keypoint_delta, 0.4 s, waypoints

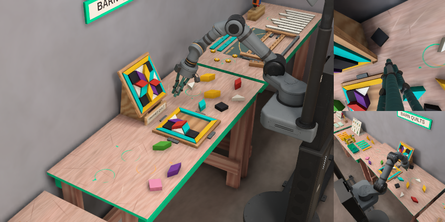R 49 1306 2140, -36 93 4, 13 1 99, 17. Base. Camera 1377, 0 55 83, 100 0 0

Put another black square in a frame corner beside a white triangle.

R442520575473482475456483475
